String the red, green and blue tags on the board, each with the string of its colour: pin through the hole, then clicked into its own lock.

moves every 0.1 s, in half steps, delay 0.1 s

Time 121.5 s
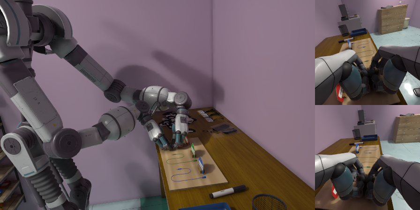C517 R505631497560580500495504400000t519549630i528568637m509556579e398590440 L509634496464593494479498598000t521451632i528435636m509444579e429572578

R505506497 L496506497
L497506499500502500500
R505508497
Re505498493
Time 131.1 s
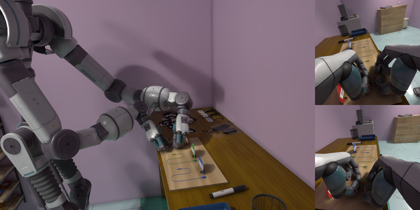C517 R502631496558581499493503400005t524539633i526577635m509554593e397591439 L509634496464593494480498598000t521451632i528435636m509444579e430572577

Rt500505500
Rt500503500i501496500
Rt499502500i500496500
Rt499502500
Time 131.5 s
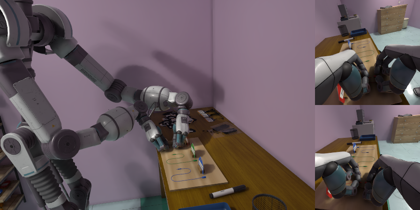C517 R502631497558581499493504400000t525544633i527573635m509554593e397591439 L509634496464593494480498598000t521451632i528435636m509444579e430572577

Rt499503501i500496501
R500504500i500496501
Rt499503500i500496500
Rt499500500i500499500
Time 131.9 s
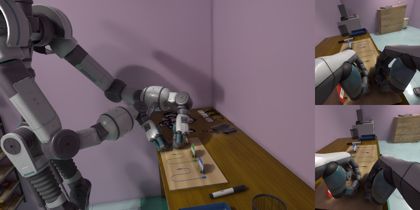C517 R502631497558581499493504400000t525547633i527569636m509554593e397591439 L509634496464593494480498598000t521451632i528435636m509444579e430572577

Rt500503498i501496498m500500498
Rt500504498i501495498m500499496
Rt500505497i501495497
Ri501494497m500500496
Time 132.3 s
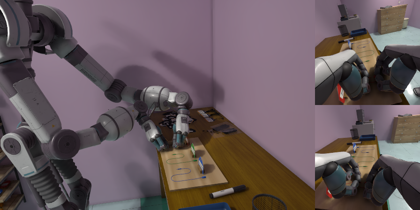C517 R502631497558581499493504400000t525547633i528568636m509554591e397591439 L509634496464593494480498598000t521451632i528435636m509444579e430572577

Rt500506498m500500496
hold
Rt500507497i501493496m500500496
hold
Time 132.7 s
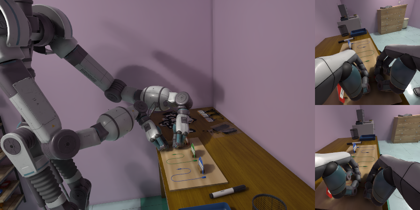C517 R502631497558581499493504400000t525547633i528568636m509553586e397591439 L509634496464593494480498598000t521451632i528435636m509444579e430572577

Rt501508496i502492495m500500496
hold
Rm500500497
hold
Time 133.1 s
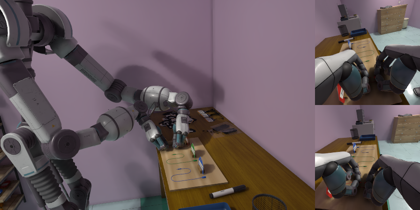C517 R502631497558581499493504400000t525547633i528568636m509554582e397591439 L509634496464593494480498598000t521451632i528435636m509444579e430572577

Rm500501498
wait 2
Rm500501498 L498504501
L495502503
L492502502
L492502502
